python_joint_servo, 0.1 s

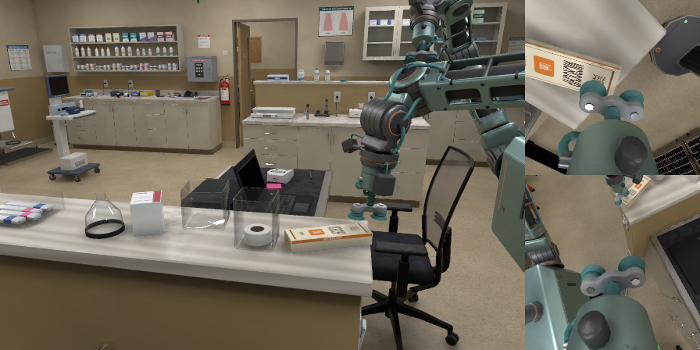R joints 153 25 90 82 62 -62 111, 387 -14 327, 9 66 -75, 98 -19 -4, 40. L joints 158 30 32 102 64 -45 79, 503 317 48, 10 2 -99, -91 -41 -10, 40. Torso joints 789. Camera 541 1059 355, 21 -93 -29, -98 -22 -1
right.servo_j([2.675, 0.433, 1.563, 1.440, 1.083, -1.076, 1.940])
right.gripper.move(0.040)
left.servo_j([2.761, 0.522, 0.561, 1.784, 1.124, -0.788, 1.377])
left.gripper.move(0.040)
torso.move(0.789)

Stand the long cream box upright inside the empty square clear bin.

right.servo_j([2.675, 0.430, 1.564, 1.438, 1.083, -1.076, 1.941])
left.servo_j([2.711, 0.499, 0.545, 1.738, 1.128, -0.854, 1.345])
left.gripper.move(0.000)
